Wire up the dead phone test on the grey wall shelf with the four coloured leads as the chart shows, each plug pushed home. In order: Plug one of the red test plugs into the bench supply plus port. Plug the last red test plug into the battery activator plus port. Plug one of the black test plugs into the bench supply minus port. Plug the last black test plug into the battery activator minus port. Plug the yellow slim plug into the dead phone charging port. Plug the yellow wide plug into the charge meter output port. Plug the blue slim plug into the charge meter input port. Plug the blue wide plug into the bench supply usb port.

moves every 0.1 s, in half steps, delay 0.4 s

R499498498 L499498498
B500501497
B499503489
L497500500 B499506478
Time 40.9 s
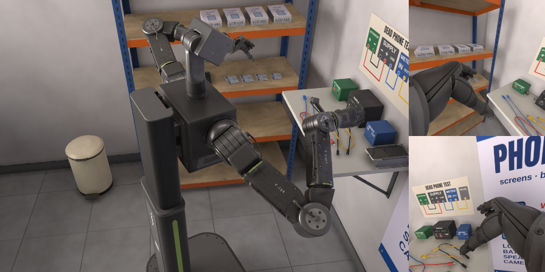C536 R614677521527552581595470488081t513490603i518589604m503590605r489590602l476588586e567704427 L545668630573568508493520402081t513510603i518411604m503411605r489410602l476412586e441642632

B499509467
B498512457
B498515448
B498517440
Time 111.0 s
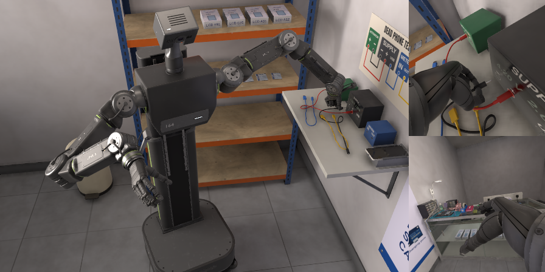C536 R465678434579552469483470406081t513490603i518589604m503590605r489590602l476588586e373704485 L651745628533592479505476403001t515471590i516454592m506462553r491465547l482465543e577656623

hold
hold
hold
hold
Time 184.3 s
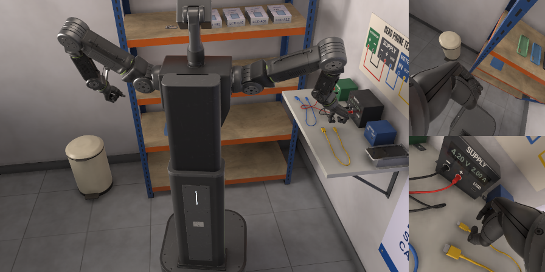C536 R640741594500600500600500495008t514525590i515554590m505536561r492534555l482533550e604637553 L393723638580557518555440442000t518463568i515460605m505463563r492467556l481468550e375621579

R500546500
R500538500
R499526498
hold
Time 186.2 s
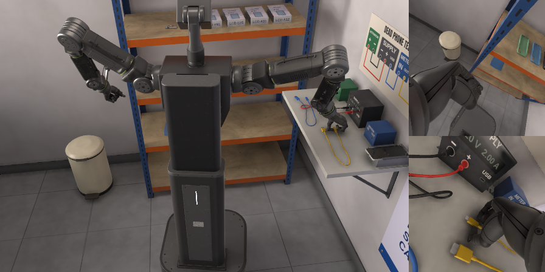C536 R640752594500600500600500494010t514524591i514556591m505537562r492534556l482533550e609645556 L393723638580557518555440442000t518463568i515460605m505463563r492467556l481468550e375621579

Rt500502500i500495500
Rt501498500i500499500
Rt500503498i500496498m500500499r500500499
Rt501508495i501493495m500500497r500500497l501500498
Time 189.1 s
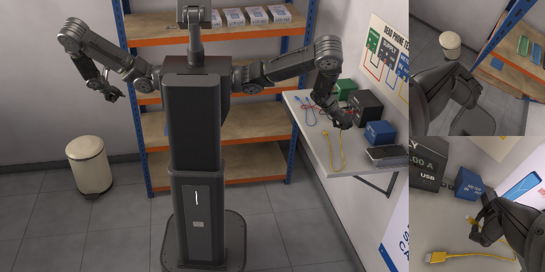C536 R638735575510599507586495450003t514528590i515548592m505538553r491535547l482535543e598631545 L393723638580557518555440442000t518463568i515460605m505463563r492467556l481468550e375621579

R494508438507544492500
R494510438507546492500
R494510438509546493500
R493510439509544493500
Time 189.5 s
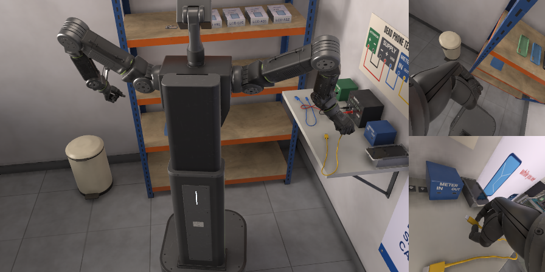C536 R637734565518598509570494428003t514528590i515548592m505538553r491535547l482535543e595630541 L393723638580557518555440442000t518463568i515460605m505463563r492467556l481468550e375621579

R493512439509544493500e493512478
R494512441507544492500e494512479
R495510445505540493500e495512481
R494508454506534495500
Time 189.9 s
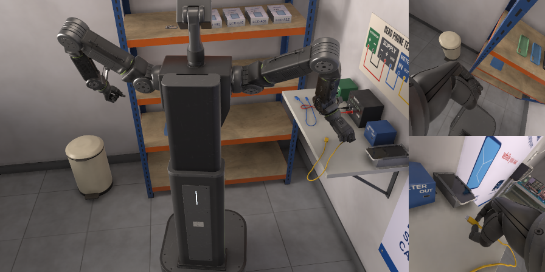C536 R636735554524597508547495412003t514528590i515548592m505538553r491535547l482535543e594631538 L393723638580557518555440442000t518463568i515460605m505463563r492467556l481468550e375621579

R495506465505526496500
R497504477503518498500
hold
hold
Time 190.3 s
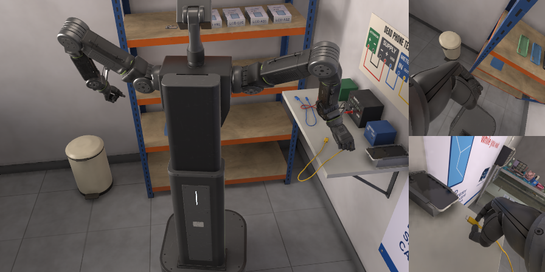C536 R635737543531595506523498403003t514528590i515548592m505538553r491535547l482535543e592633535 L393723638580557518555440442000t518463568i515460605m505463563r492467556l481468550e375621579

R499500498
hold
hold
hold
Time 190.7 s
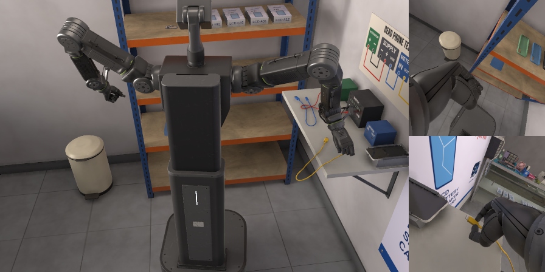C536 R635738538533594504511501401003t514528590i515548592m505538553r491535547l482535543e592634533 L393723638580557518555440442000t518463568i515460605m505463563r492467556l481468550e375621579

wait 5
R506504501498502504500
R510508503497502512500
R515512503493504521500t501511495i502488492r500501500
R521516504493504526500
R524518504491504530500
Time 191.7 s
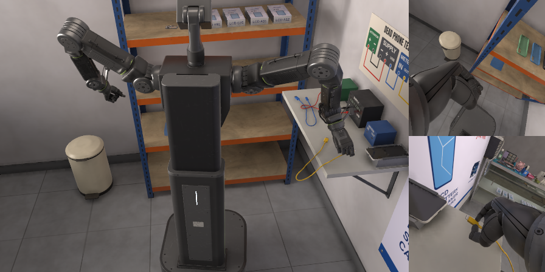C536 R635738538533594504511500401003t514528590i515548592m505538553r491535547l482535543e592634533 L393723638580557518555440442000t518463568i515460605m505463563r492467556l481468550e375621579

R527520504492504532500
R531518506492504529500
R536516507493504523500
R535512505496502514500
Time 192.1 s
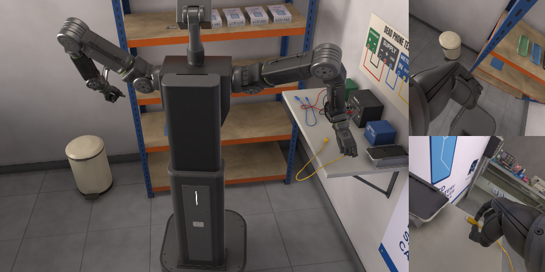C536 R637740538521598500508498400002t514528590i518548592m505538553r491536547l482535543e595635536 L393723638580557518555440442000t518463568i515460605m505463563r492467556l481468550e375621579

R529506505
R518502503
R508498501500500500500
R503498500
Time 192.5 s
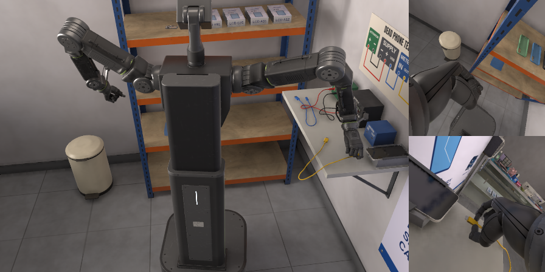C536 R642744539505600495506495400002t514528590i518547592m505538553r491536547l482535543e601640541 L393723638580557518555440442000t518463568i515460605m505463563r492467556l481468550e375621579

hold
hold
R503500500500502503500
R504500502501506504500
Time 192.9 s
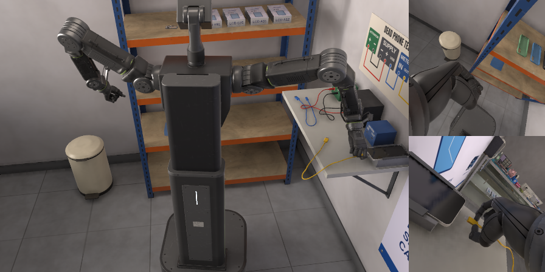C536 R646744539503600495506494400002t514528590i518547592m505538553r491536547l482535543e603643543 L393723638580557518555440442000t518463568i515460605m505463563r492467556l481468550e375621579

R506500501499508506500
R506500501499510506500t503511495
R508498501499510506500
R508498501499508506500
R511498501
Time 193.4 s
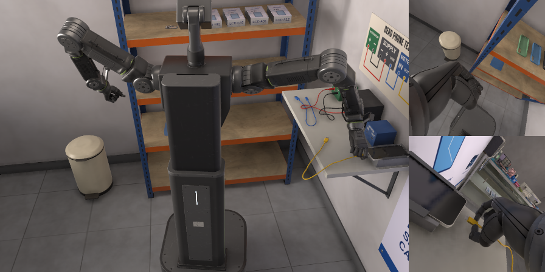C536 R646744540501600495504495400002t514528590i518547592m505538553r491536547l482535543e603643543 L393723638580557518555440442000t518463568i515460605m505463563r492467556l481468550e375621579

R511500501498502501500
R514500502e507502515
R513500500e507500518
hold
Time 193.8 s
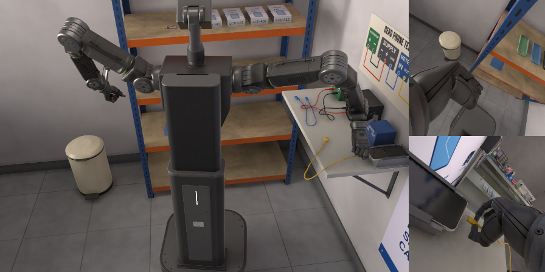C536 R648744540497600494499494400002t515528590i518547592m505538553r491536547l482535543e604645544 L393723638580557518555440442000t518463568i515460605m505463563r492467556l481468550e375621579

hold
hold
hold
R506500501t504518490i501484488m500500501
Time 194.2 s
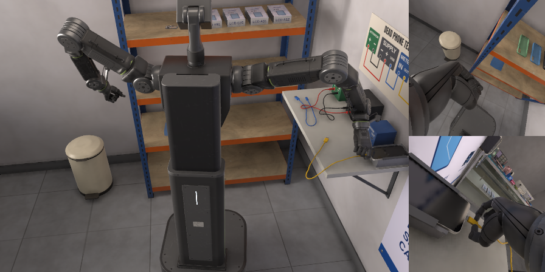C536 R649744540497600494499494400002t515528591i518547592m505538553r491536547l482535543e606646546 L393723638580557518555440442000t518463568i515460605m505463563r492467556l481468550e375621579

R507500502500502500500t505523485i503479482
R507500502t505524484
R507500502t506525483i505477481
Rm500500499
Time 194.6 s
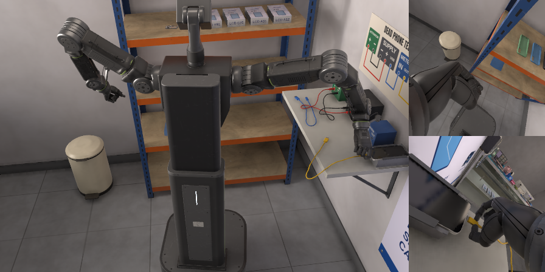C536 R650744540497600494499494400002t514528591i518547592m505538553r491536547l482535543e606646547 L393723638580557518555440442000t518463568i515460605m505463563r492467556l481468550e375621579

hold
hold
R507500499500492500500
R509500498500484500500
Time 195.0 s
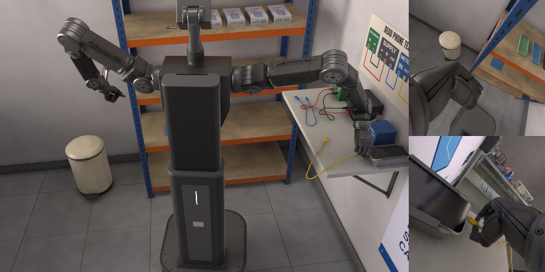C536 R650744540497600494498494400002t513528591i515548592m505538553r491536547l482535543e606646547 L392723638580557518555440442000t518463568i515460605m505463563r492467556l481468550e375621579

R510500497500478500500
R510500497502476499500
R512502498502482499500
R510502500502492496500
R508502504501510494500
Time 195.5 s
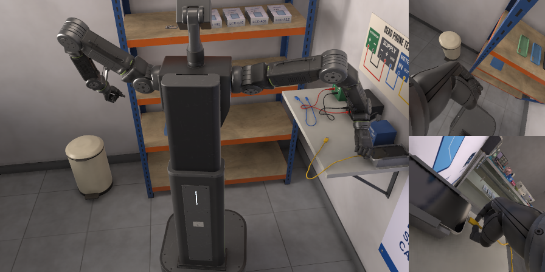C536 R650744540497600493502493400002t513528591i515548592m505538552r491536547l482535543e606646547 L392723638580557518555440442000t518463568i515460605m505463563r492467556l481468550e375621579

R508502507501526494500
R509502508500534497500
R509500508502534499500
R509500505500524500500
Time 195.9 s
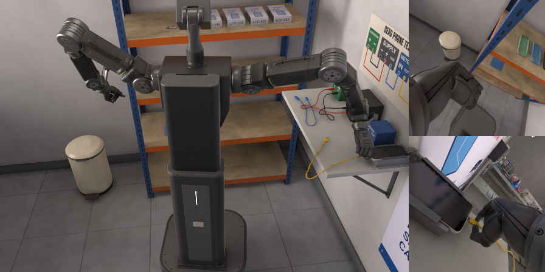C536 R651744539499600494512494401002t512528591i515548593m505538552r491536547l482535543e605644547 L392723638580557518555440442000t518463568i515460605m505463563r492467556l481468550e375621579

R508500501500512503500
R509500498500492503500
R508500497501480502500
R508500497500480500500
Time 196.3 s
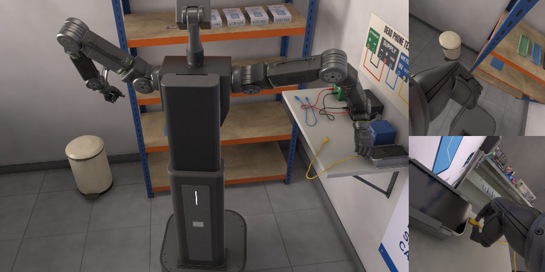C536 R651744540500600494495494400002t512528591i515548593m505538552r491536547l482535543e606646548 L392723638580557518555440442000t518463568i515460605m505463563r492467556l481468550e375621579

R506500498500488500500
hold
hold
hold
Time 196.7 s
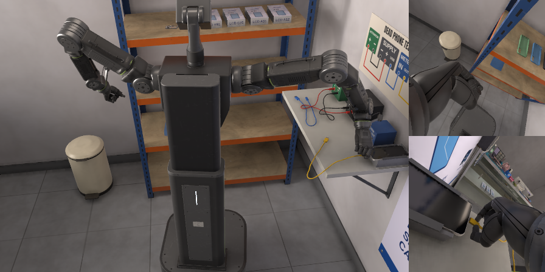C536 R651744540499600494495494400002t512528591i515548593m505538552r491536547l482535543e606646548 L392723638580557518555440442000t518463568i515460605m505463563r492467556l481468550e375621579

R510500500500490503500
R513500497500482503500
R514500499500482503500
R514502502502492499500t509525483i507477479
R511502504500510497500
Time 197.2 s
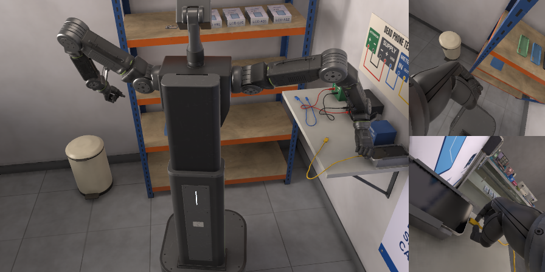C536 R651744540500600494501494400002t512528591i515548593m505538552r491536547l482535543e606645548 L392723638580557518555440442000t518463568i515460605m505463563r492467556l481468550e375621579

R509502505502524496500e506514498
R508502507500534497500e507520499
R507502505500534497500e507518502
R505500503500524500500e509516508
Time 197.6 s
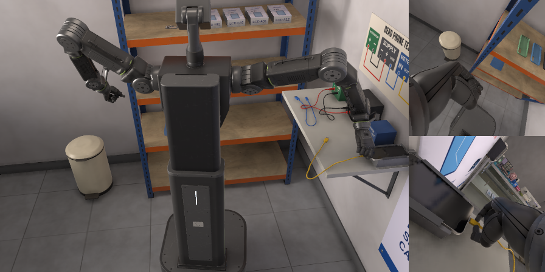C536 R652744540499600494509494401002t511528591i515548593m505538552r491536547l482535543e606645548 L392723638580557518555440442000t518463568i515460605m505463563r492467556l481468550e375621579

R507500502e506504513
R507500499500494503500e502492516
R509502498501480502500
R508502497501480502500
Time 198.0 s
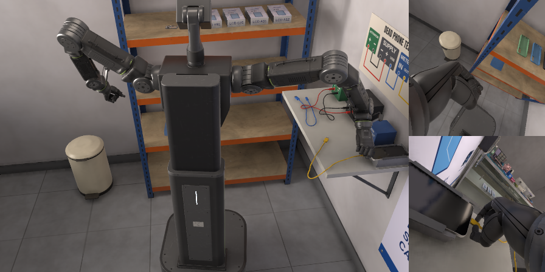C536 R652744540500600494493494400002t513528591i515548593m505538552r491536547l482535543e607647548 L392723638580557518555440442000t518463568i515460605m505463563r492467556l481468550e375621579

R507500499
hold
hold
R503500500t507520488i505481485
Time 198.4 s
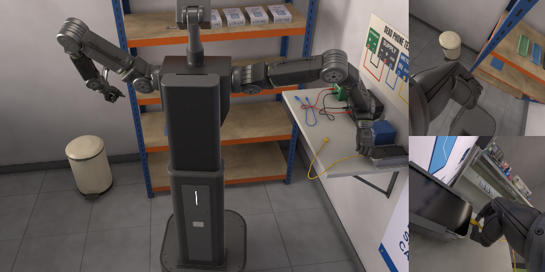C536 R652744541499600494493494400002t512528591i515548593m505538552r491536547l482535543e607647550 L392723638580557518555440442000t518463568i515460605m505463563r492467556l481468550e375621579

R500500500t503507497i502493496
Rt500499500i500501500
R500498500
R494484499500500497500t500498500i499502500
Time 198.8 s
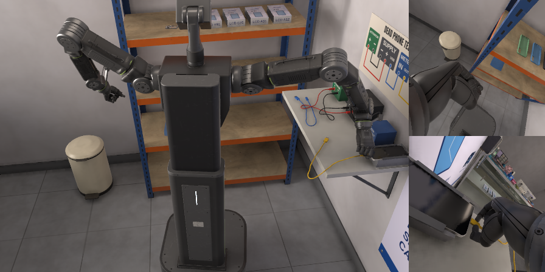C536 R652744540499600494498494400002t513528591i515548593m505538552r491536547l482535543e607646550 L392723638580557518555440442000t518463568i515460605m505463563r492467556l481468550e375621579

R486468498501498494500t500497500i499502500
R476466496503494488500t500494499i499507499m500500502r500499501l500500501
R468472495505490481500t501494500i499508499m500499505r500499504l500499503
R466478496506488475500t501496500m500498506r500499503
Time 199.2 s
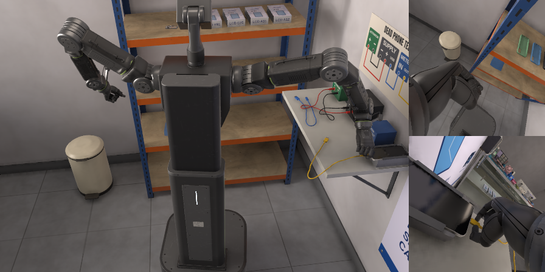C536 R652744540499600495498495400004t513527591i515549593m505538552r491536547l482535543e607645549 L393723638580557518555440442000t518463568i515460605m505463563r492467556l481468550e375621579

R466482496506488472500t501499500m500499506r500499506l501498503
R468484495507488474500m500500505l501499503
R468486495507488474500
R475488497507492479500i500499500r500500502
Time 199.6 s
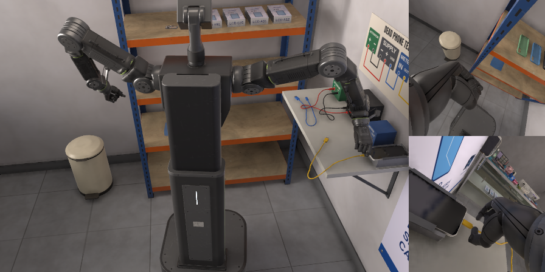C536 R650739540506600496501496400011t513522591i514555592m505537554r491535549l482534544e603639547 L393723638580557518555440442000t518463568i515460605m505463563r492467556l481468550e375621579

R480490498506494485500m500500501l500500502
R489494499
R494498499500498497500m500500501
hold
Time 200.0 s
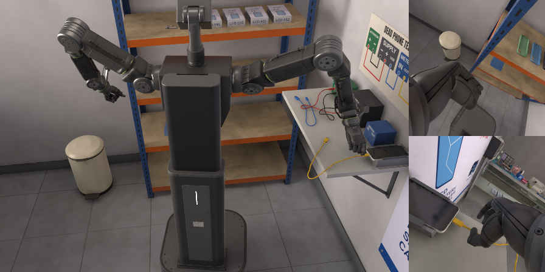C536 R644736539523597500508499400013t514521591i514558592m505536561r491534554l482533548e598631545 L393723638580557518555440442000t518463568i515460605m505463563r492467556l481468550e375621579

hold
hold
R493496511498494497500
R487490523495486494500
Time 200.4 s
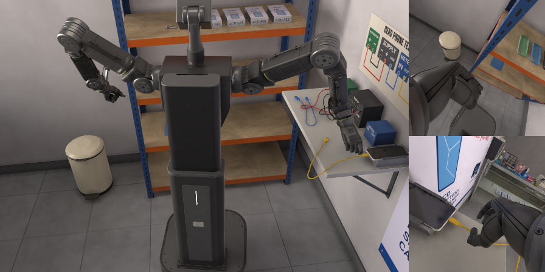C536 R642735539529596503510501401013t514521591i514557592m505536562r491534555l482533550e595629543 L393723638580557518555440442000t518463568i515460605m505463563r492467556l481468550e375621579

R479484537490478490500
R472480548486472488500
R467478557483466488500
R465480561483462488500
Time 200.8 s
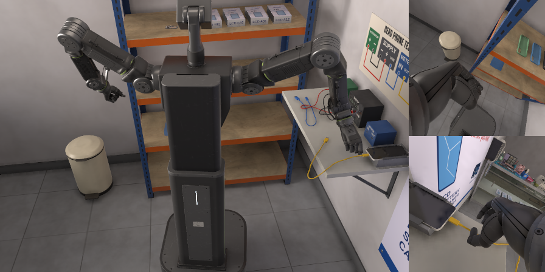C536 R642735539529596503511500401013t514521591i514557592m505536562r491534555l482533550e595629544 L393723638580557518555440442000t518463568i515460605m505463563r492467556l481468550e375621579

R465484561485458494500e504498512
R467490562486458501500
R471498557487460513500
R475506548489462522500
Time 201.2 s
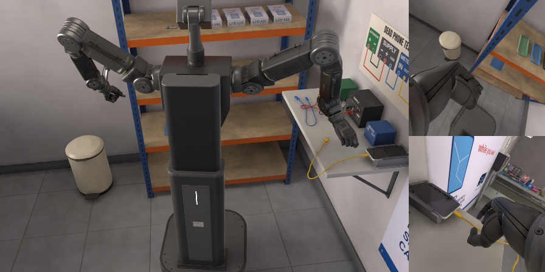C536 R638732547535594501526491404013t514521591i514557592m505536562r491534555l482533550e595627546 L393723638580557518555440442000t518463568i515460605m505463563r492467556l481468550e375621579

R478512543492466529500
R483516539495468532500
R484518538495470535500
R486522537495472535500
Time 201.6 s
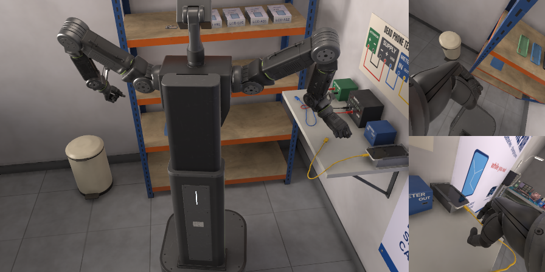C536 R632730558535594501549482415013t514521591i514557592m505536562r491534555l482533550e596626549 L393723638580557518555440442000t518463568i515460605m505463563r492467556l481468550e375621579

R482530542495474529500
R478540546496478524500
R478538540498484514500
R484532531499490508500
